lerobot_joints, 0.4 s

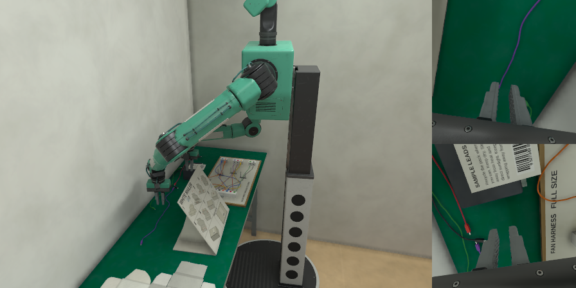R joints 7 8 -21 86 11 -89 -66, 490 -171 96, 0 2 -100, -100 7 0, 16. L joints 56 25 -104 71 65 -55 -24, 554 163 81, 0 1 -100, 99 14 0, 16. Torso joints 896. Base. Camera 12 1428 990, 18 -90 -41, -98 -18 -3
{"right_j1.pos": 7.0, "right_j2.pos": 8.1, "right_j3.pos": -20.8, "right_j4.pos": 86.0, "right_j5.pos": 11.2, "right_j6.pos": -89.0, "right_j7.pos": -65.9, "right_grip.pos": 15, "left_j1.pos": 56.2, "left_j2.pos": 25.4, "left_j3.pos": -104.0, "left_j4.pos": 71.5, "left_j5.pos": 65.0, "left_j6.pos": -55.3, "left_j7.pos": -24.1, "left_grip.pos": 15, "t1.pos": 896.2, "forward.pos": 0.0, "left.pos": 0.0, "turn_left.pos": 0.0}

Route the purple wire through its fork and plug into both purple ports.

{"right_j1.pos": 14.1, "right_j2.pos": 3.3, "right_j3.pos": -23.1, "right_j4.pos": 75.8, "right_j5.pos": 8.9, "right_j6.pos": -87.2, "right_j7.pos": -64.7, "right_grip.pos": 15, "left_j1.pos": 56.3, "left_j2.pos": 33.9, "left_j3.pos": -103.1, "left_j4.pos": 69.9, "left_j5.pos": 70.0, "left_j6.pos": -51.8, "left_j7.pos": -33.8, "left_grip.pos": 15, "t1.pos": 895.7, "forward.pos": 0.0, "left.pos": -0.1, "turn_left.pos": 0.0}
